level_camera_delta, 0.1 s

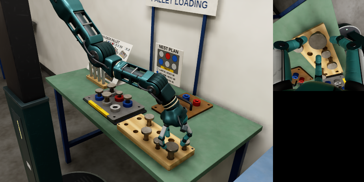R 145 577 729, 1 100 0, -96 1 29, 65, tips 0 -41 153, 35 20 153, -35 20 152. Base. Camera 1511, 1 45 90, 100 -1 0

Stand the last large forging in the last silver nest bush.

R501505500499500500501t500500500i500500500m500500500 B500500500
